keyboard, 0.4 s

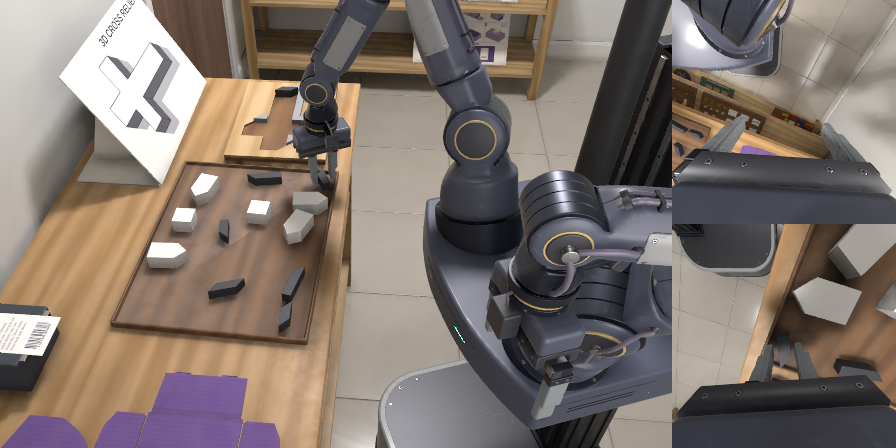R -38 896 1092, 1 100 0, -94 0 -35, 29. L 199 633 433, 0 100 0, 26 0 -97, 110. Base. Camera 930, -1 69 72, 100 1 0

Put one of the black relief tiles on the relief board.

R> f1 x20
